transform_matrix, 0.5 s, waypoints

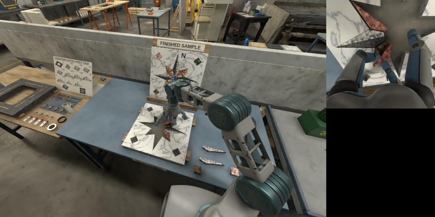R 502 285 49, 1 0 -100, 84 54 0, 10, tips 0 -14 156, 98 0 156, 0 15 156, -98 0 156. Base. Camera 16 187 694, 65 21 -73, 30 -95 0
matrix: -0.542 0.840 0.006 0.502 0.840 0.542 -0.001 0.285 -0.004 0.004 -1.000 0.049; gripper: 0.010; thumb: 0.000 -0.014 0.156; index: 0.098 0.000 0.156; middle: 0.000 0.015 0.156; ring: -0.098 0.000 0.156
base: 0.000 0.000 0.000

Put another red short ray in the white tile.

matrix: -0.543 0.840 0.006 0.502 0.840 0.543 -0.002 0.285 -0.004 0.004 -1.000 0.055; gripper: 0.017; thumb: 0.000 -0.018 0.156; index: 0.098 0.000 0.155; middle: 0.000 0.020 0.157
